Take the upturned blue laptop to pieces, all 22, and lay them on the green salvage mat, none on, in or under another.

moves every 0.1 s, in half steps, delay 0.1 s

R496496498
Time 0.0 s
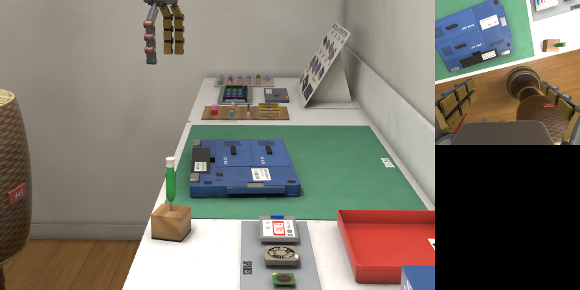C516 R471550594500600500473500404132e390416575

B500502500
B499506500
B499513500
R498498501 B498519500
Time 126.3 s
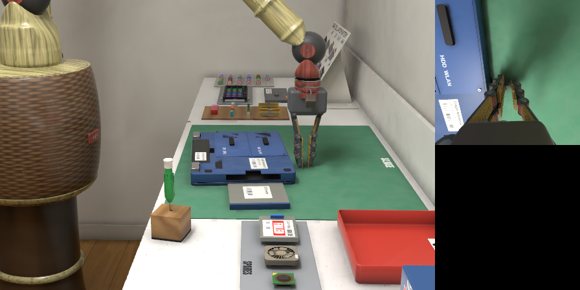C516 R555620634500600500600500500014e475485654

R497496500
hold
R497494500
R497482500
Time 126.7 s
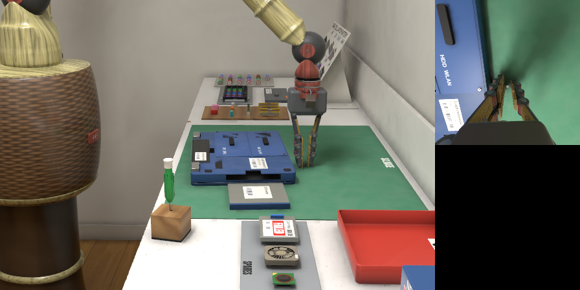C516 R555620634500600500600500500014e475485654

R497466500
R499448498
R494440500
R480448501
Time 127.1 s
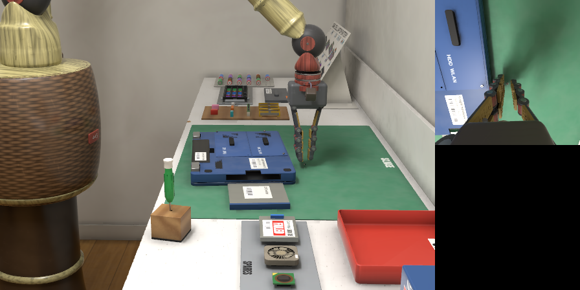C516 R555615634500600500600500500014e473480654

R464462505
R447480506
R440492507500498500500
R450506506
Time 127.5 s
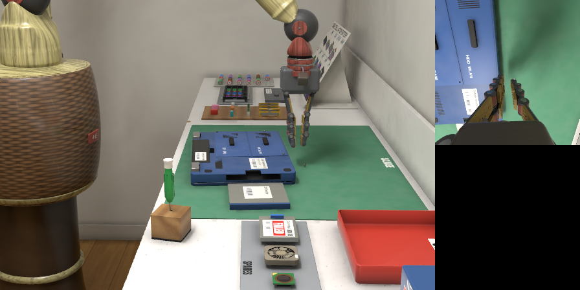C516 R549607635500600500600500500014e468471655

R469514504
R486512502
hold
hold
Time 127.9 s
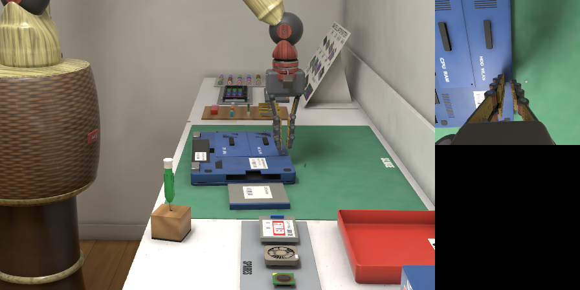C516 R542610636500600499600500500014e466468655

hold
hold
hold
R496504498
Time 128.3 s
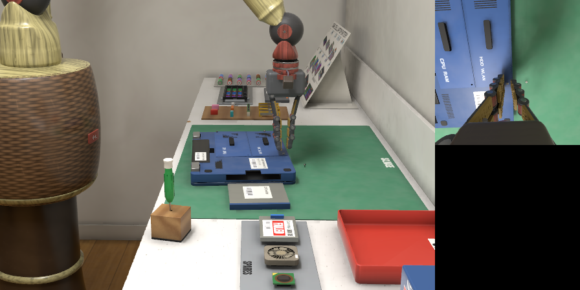C516 R542609636500600499600500500014e466468655

R496512498
R496516498
R499512498
R499506498
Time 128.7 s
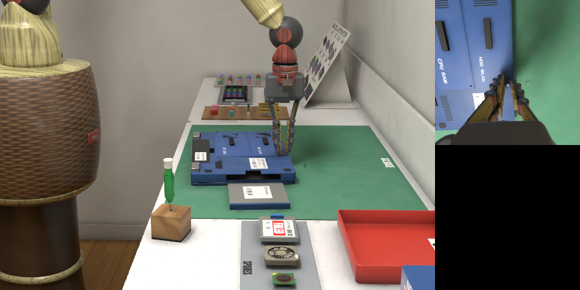C516 R542612636500600500600500500014e467470655

hold
hold
R499498498500500500493
R499498498500500500486
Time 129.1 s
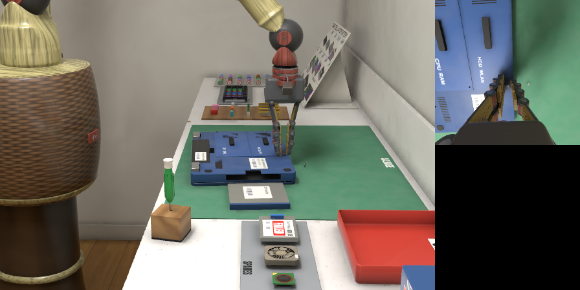C516 R542613636500600500600500500014e467471655

hold
hold
hold
hold
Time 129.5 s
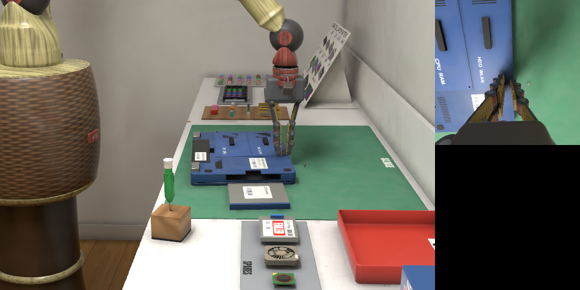C516 R542613636500600500600500500010e467471655

hold
hold
hold
hold
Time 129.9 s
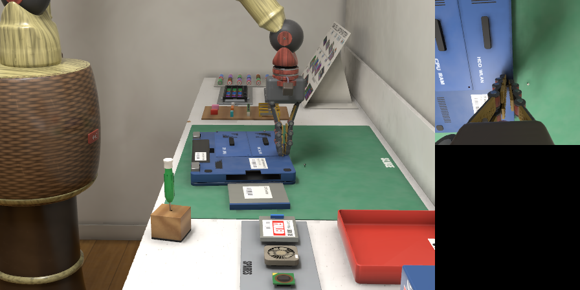C516 R542613636500600499600500500005e467471655

hold
hold
R497494500
R497488500
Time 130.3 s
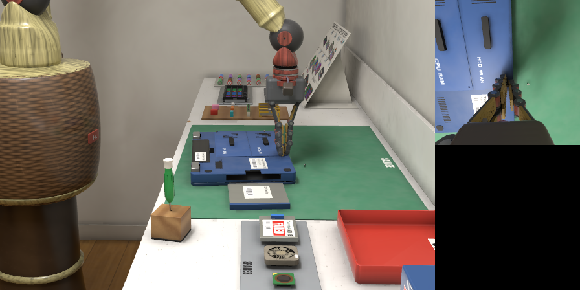C516 R542613636500600499600500500004e467471655

R497482500
R496478498
R496480498
hold
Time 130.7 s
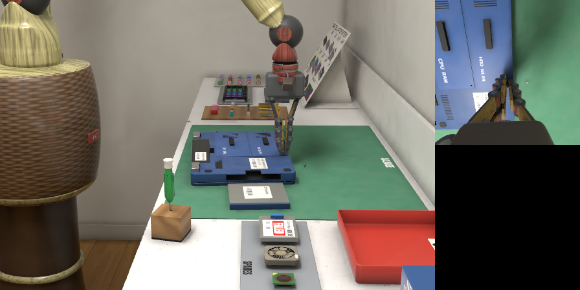C516 R542610636500600499600500500004e466469655

hold
R499498498
hold
hold
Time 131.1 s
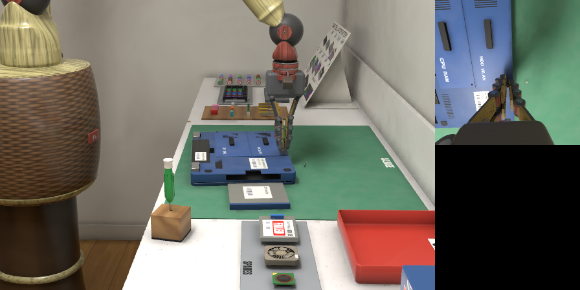C516 R542610636500600499600500500004e466468655

R511484509
R526474520
R546480532
R554498538
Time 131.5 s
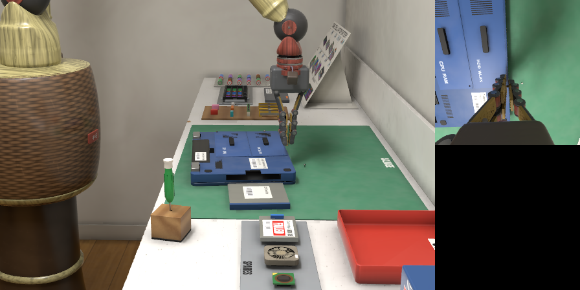C516 R546607639500600499600500500004e467468657

R550516533502502499500
R532530522
R512540508
R501542502
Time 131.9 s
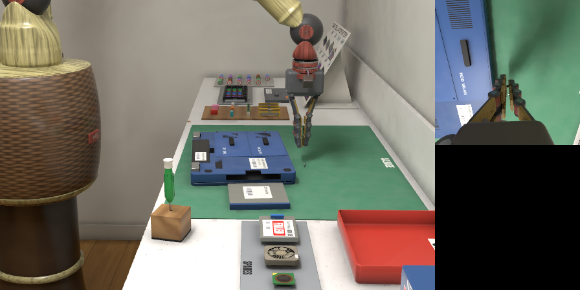C516 R555612645499600500600501500004e472476660

R496538498
R497526500
R497514500
R499506498500500500510
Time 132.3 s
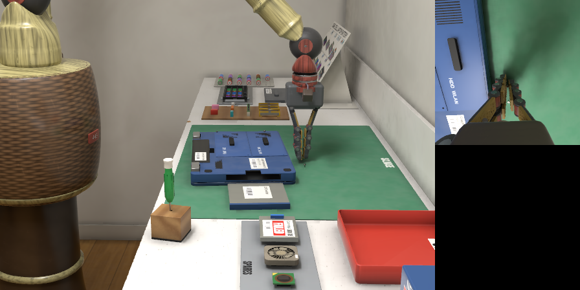C516 R555620645500600500600500499004e474482660

R499500498500500500508
hold
hold
hold
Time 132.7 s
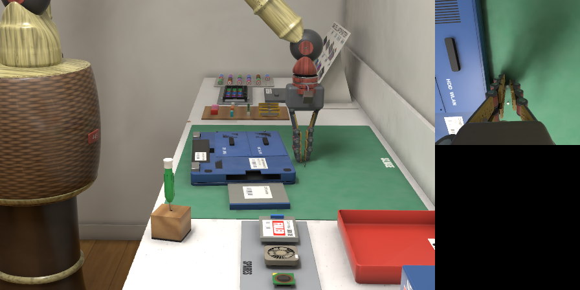C516 R556620645500600500600500499014e475483660

hold
hold
hold
hold
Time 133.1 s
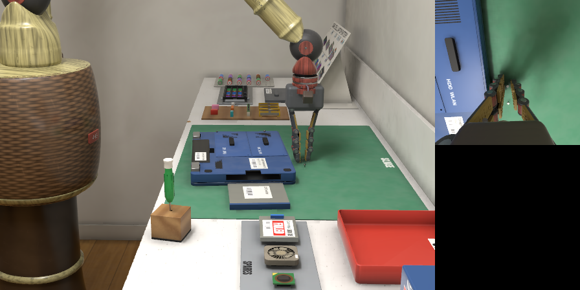C516 R555620645500600500600500499014e475483660

R496494498
R496482498
R496466498
R499448498
